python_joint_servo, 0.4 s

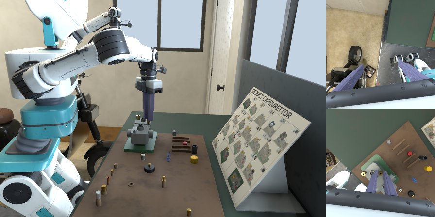R joints 117 30 -110 100 -68 80 39, 447 -118 121, 0 0 -100, 43 -90 0, 20. L joints 169 66 -136 98 -59 115 -153, 336 414 318, 0 0 -100, 0 -100 0, 128. Torso joints 299. Base. Camera 293 -1062 455, 21 93 -29, 98 -22 2
right.servo_j([2.037, 0.518, -1.927, 1.748, -1.191, 1.399, 0.679])
right.gripper.move(0.020)
left.servo_j([2.955, 1.147, -2.378, 1.706, -1.029, 2.012, -2.676])
left.gripper.move(0.128)
torso.move(0.299)
base.move(0.000, 0.000, 0.000)

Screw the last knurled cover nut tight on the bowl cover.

right.servo_j([1.993, 0.532, -1.866, 1.747, -1.226, 1.441, 0.037])
left.servo_j([2.956, 1.145, -2.377, 1.703, -1.027, 2.013, -2.678])
torso.move(0.298)
